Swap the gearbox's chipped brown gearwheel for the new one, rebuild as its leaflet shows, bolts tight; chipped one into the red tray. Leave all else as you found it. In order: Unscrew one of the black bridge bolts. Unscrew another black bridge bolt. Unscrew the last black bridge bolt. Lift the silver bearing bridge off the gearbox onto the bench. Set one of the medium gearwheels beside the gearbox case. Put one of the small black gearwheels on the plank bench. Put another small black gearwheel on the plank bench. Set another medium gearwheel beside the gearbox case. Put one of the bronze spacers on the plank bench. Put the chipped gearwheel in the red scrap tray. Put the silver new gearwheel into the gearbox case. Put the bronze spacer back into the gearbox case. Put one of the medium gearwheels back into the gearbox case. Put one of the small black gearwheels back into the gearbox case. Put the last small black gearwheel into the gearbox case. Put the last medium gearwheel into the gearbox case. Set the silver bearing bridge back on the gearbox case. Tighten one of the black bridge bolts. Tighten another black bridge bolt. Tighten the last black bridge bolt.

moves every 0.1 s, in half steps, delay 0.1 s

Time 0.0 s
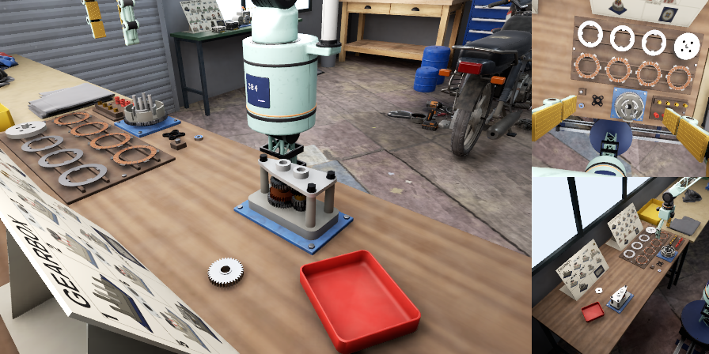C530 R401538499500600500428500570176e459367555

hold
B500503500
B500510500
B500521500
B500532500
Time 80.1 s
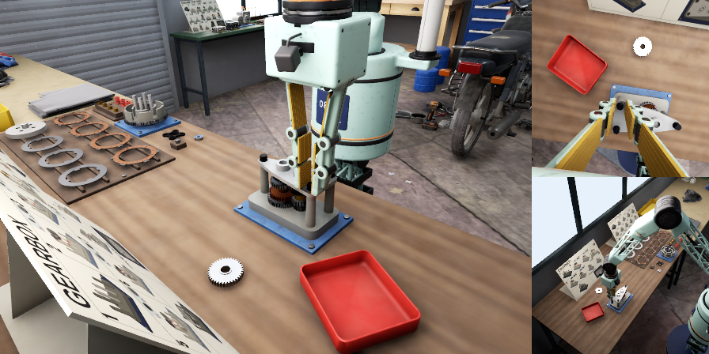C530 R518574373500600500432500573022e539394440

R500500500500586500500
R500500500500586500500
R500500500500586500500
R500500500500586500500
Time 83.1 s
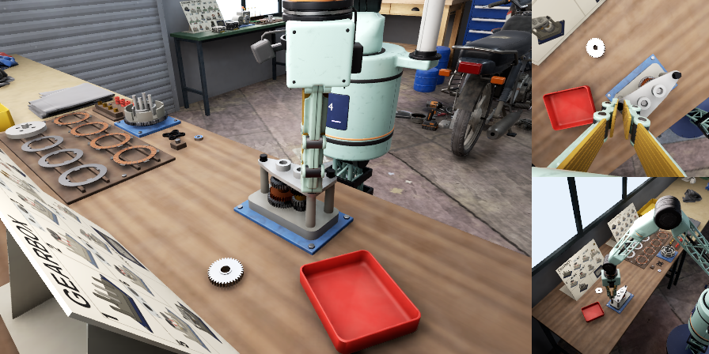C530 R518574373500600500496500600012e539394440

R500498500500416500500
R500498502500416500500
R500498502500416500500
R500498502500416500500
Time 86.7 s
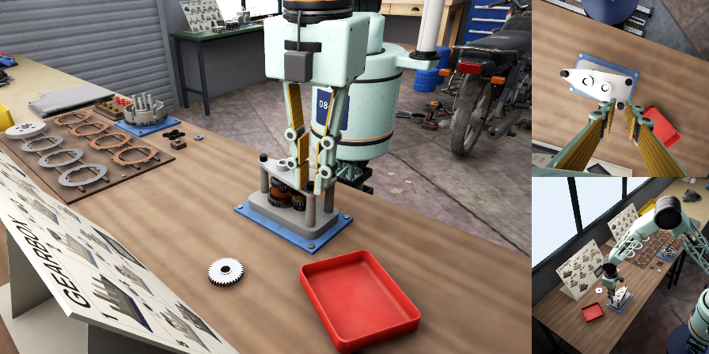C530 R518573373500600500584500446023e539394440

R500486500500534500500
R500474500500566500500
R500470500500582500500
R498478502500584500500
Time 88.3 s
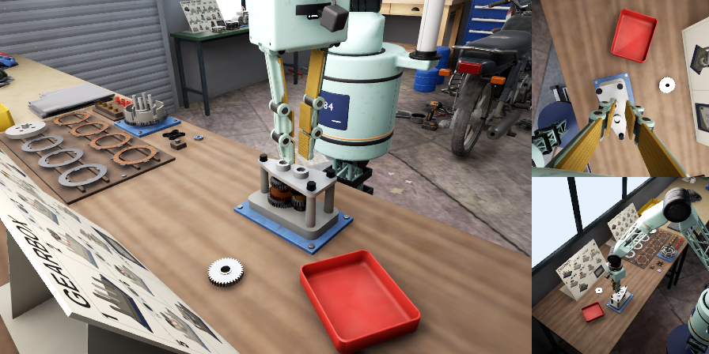C530 R512563382500600500407500464023e537386450

R483498523500586500500
R484498525500588500500
R483500523502588500500
R483500523502588500500
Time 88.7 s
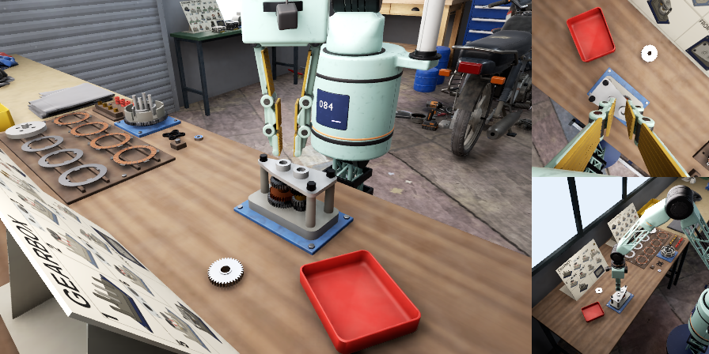C530 R509563387500600499404500527023e535385453

R483500523502586502500
R483502523502588502500
R483502523500588500500
R483504523500588500500
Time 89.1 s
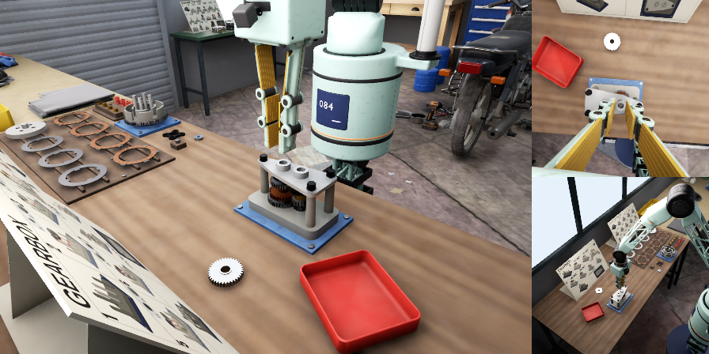C530 R505563391500600500438500579023e533384456

R485504523500588500500
R485506523502588500500
R483506523502588500500
R485508521500586502500
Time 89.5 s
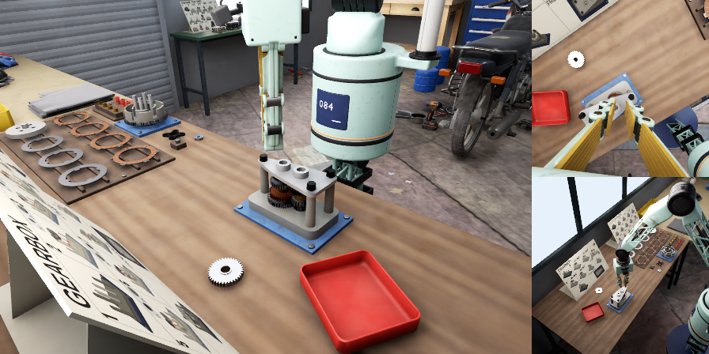C530 R502564396500600500497500600023e531383458

R487508518500586502500
R489510518500588500500
R488510516500588500500
R492512511500588500500
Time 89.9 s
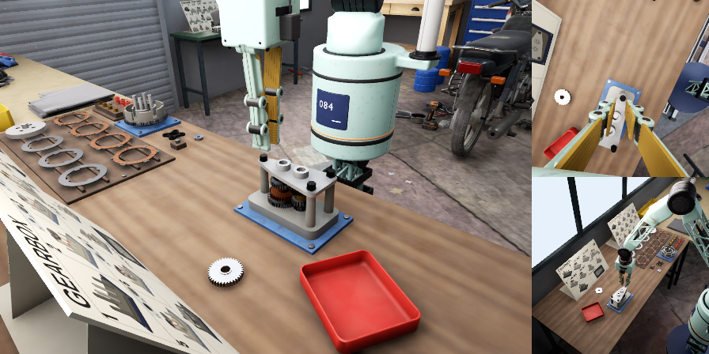C530 R500566400500600500557500582023e528383459

R493512507500588500500
R495514507502586500500
R497512507502584500500
R498518502500584502500
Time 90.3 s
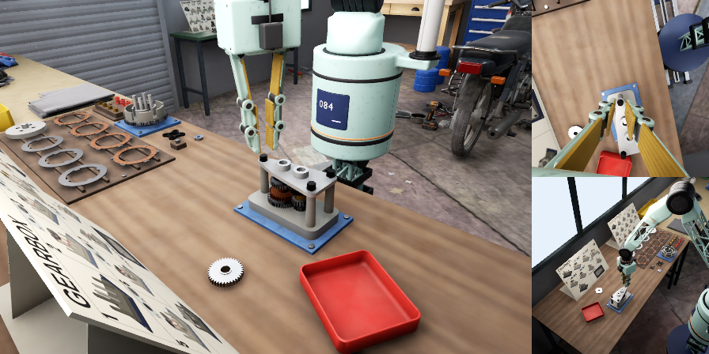C530 R498569402500600500594500533023e526384458

R498528500500584502500
R500532500500574500477
R500522500500544500500
hold
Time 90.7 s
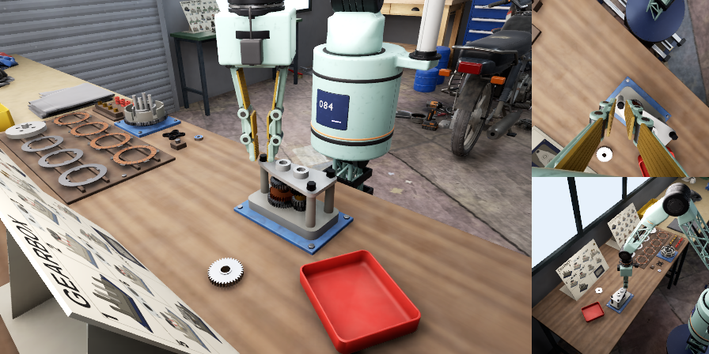C530 R498574402500600500598500478015e525387455

hold
hold
hold
R500500500500464500500
R500500500500430500500
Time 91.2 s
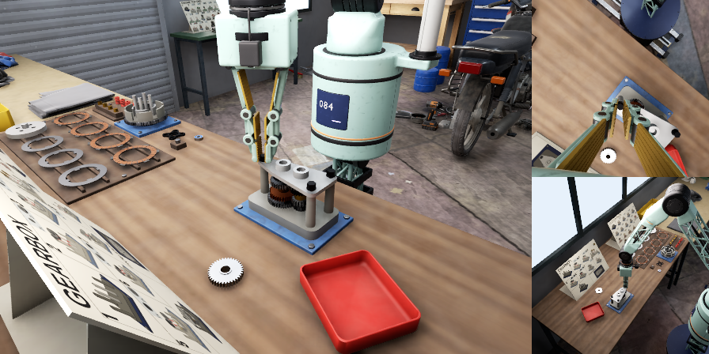C530 R498574402500600500597500476012e525387454

R500500500500414500500
R500500500500414500500
R500500500500416500500
R500500500500416500500
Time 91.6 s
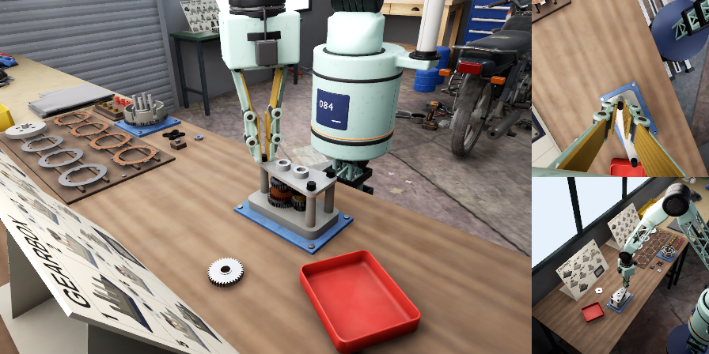C530 R498574402500600500595500530012e525387454

R500500500500414500500
R500500500500414500500
R500500500500414500500
R500500500500414500500
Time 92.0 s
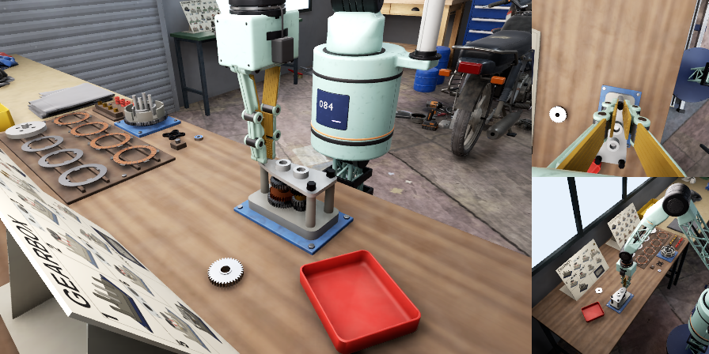C530 R498574402500600500560500580012e525387454

R500500500500414500500
R500500500500416500500
R500500500500416500500
R500500500500414500500
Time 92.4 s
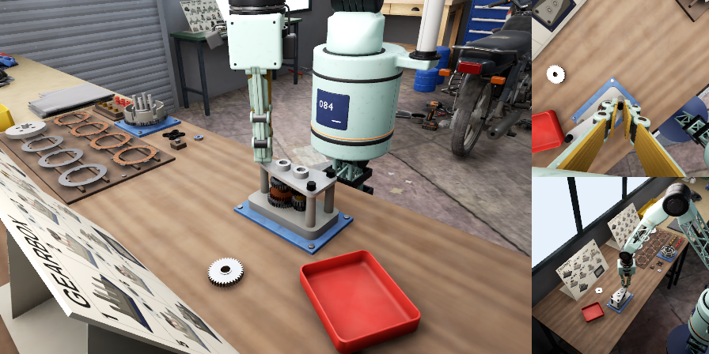C530 R498574402500600500503500600012e525387454

R500500500500414500500
R500500500500414500500
R500500500500416502500
R500500500500414502500
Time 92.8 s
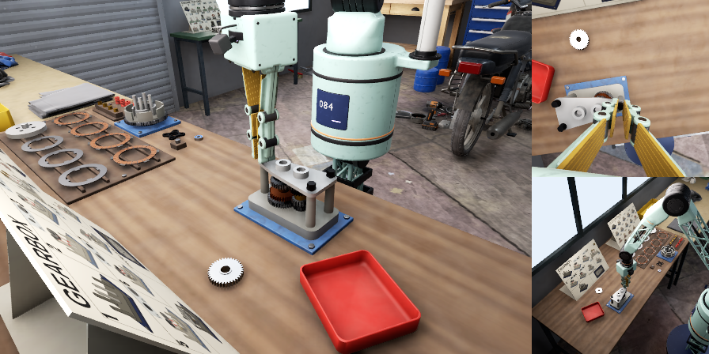C530 R498574402500600500444500583012e524387454

R500500500500414500500
R500500500502414500500
R500500500502414500500
R500500500500414502500
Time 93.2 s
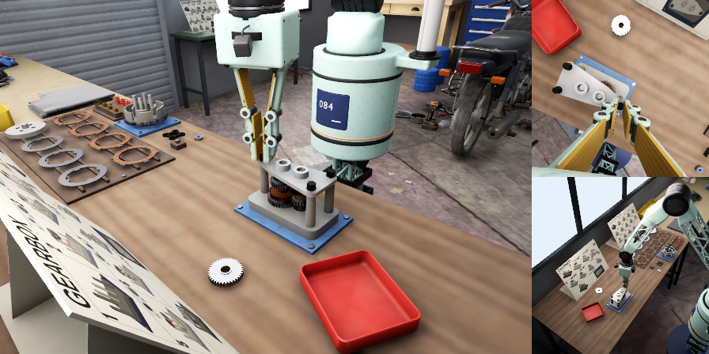C530 R498574402500600500406500535012e524387454

R500500502500416500500
R500500500500416500500
R500500500500414500500
R500500500500414500500
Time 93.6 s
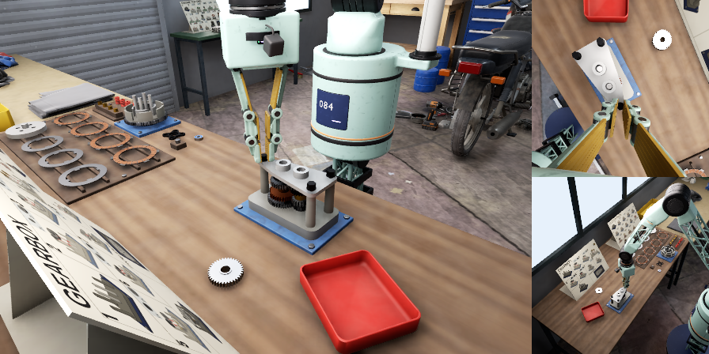C530 R498574402500600500403500474012e525387454

R500500500500414500500
R500500502500414500500
R500500502500414500500
R500500502500416500500
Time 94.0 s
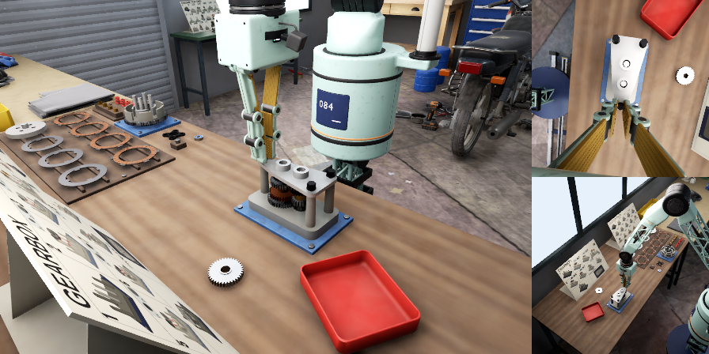C530 R498574402500600500437500423012e525387454

R500500500500416500500
R500500500500414500500
R500500500500414500500
R500500502500424500510
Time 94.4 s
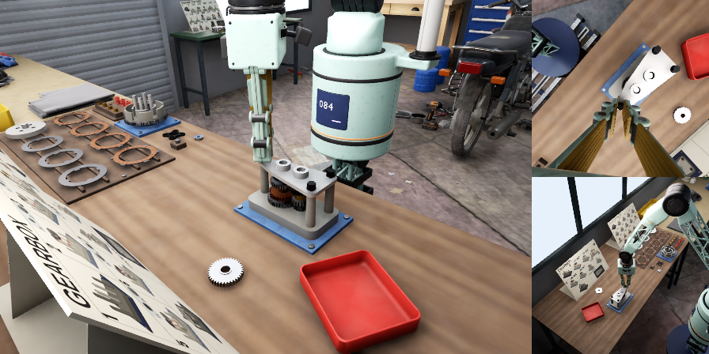C530 R498574402500600500493500400012e525387455

R500500502500456500500
hold
hold
R498500498500512500500
